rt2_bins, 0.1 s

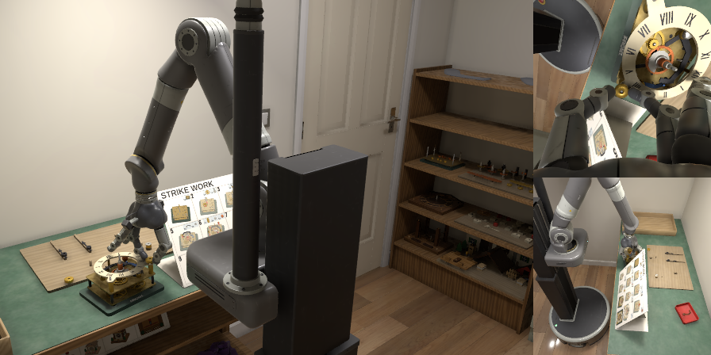R 439 116 118, 1 0 -100, 92 39 1, 21, tips 0 -24 175, 30 118 163, 0 20 177, -30 116 164. Base. Camera -746 699 842, 71 -61 -35, -65 -76 3

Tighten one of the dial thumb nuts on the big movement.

0 128 127 128 128 128 88 245 128 128 128 128 128 128 128 128 128 128 128 128 128 128 128
